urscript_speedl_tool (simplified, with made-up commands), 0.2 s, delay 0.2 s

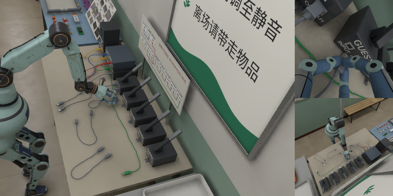R -32 1313 1351, 84 53 14, 41 -44 -80, 8, tips 0 -13 145, 6 1 142, -14 9 146. Base. Camera 1358, 9 69 72, 99 -13 0

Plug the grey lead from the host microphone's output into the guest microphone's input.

speedl(in_tool([0.016, 0.000, 0.011, 0.01, 0.07, -0.09]), a=5)
rq_move(255)
set_thumb([0.000, 0.000, 0.000])
set_index([0.000, 0.000, 0.000])
set_middle([0.000, 0.000, 0.000])
set_base([0.000, 0.000, 0.00])
